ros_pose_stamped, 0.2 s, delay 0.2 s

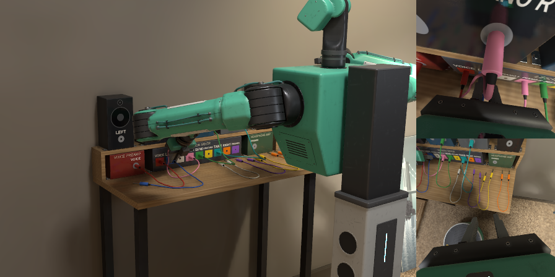R 432 -332 283, 44 16 -88, 34 -94 0, 37. L 764 139 48, 64 1 -77, 0 -100 0, 12. Base. Camera -1108 1249 632, 80 -55 -22, -56 -83 1
right_pose: {position: {x: 0.4325, y: -0.3318, z: 0.2825}, orientation: {x: -0.956, y: -0.166, z: -0.237, w: 0.041}}
right_gripper: {position: 0.0366}
left_pose: {position: {x: 0.7642, y: 0.1388, z: 0.0484}, orientation: {x: -0.941, y: -0.001, z: -0.339, w: 0.003}}
left_gripper: {position: 0.0120}
base: {forward: 0.0000, left: 0.0000, turn_left: 0.000}

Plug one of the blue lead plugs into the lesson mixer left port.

right_pose: {position: {x: 0.4335, y: -0.3319, z: 0.2821}, orientation: {x: -0.956, y: -0.166, z: -0.237, w: 0.041}}
left_pose: {position: {x: 0.7618, y: 0.1384, z: 0.0491}, orientation: {x: -0.943, y: -0.001, z: -0.334, w: 0.003}}
left_gripper: {position: 0.0000}
base: {forward: 0.0006, left: -0.0001, turn_left: 0.000}
